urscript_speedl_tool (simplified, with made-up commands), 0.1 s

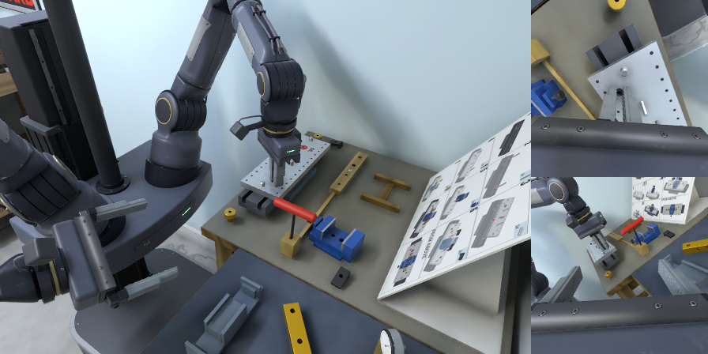R -161 398 369, 78 17 60, 50 40 -77, 110. L 33 474 622, 1 100 1, -40 -1 92, 8. Base. Camera 547, 1 60 80, 100 -2 0

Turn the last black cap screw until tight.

right: speedl(in_tool([0.000, 0.000, 0.000, 0.00, 0.00, 0.00]), a=5)
right: rq_move(0)
left: speedl(in_tool([-0.005, 0.005, -0.004, -0.02, 0.02, -1.31]), a=5)
left: rq_move(255)
set_base([0.000, 0.000, 0.00])
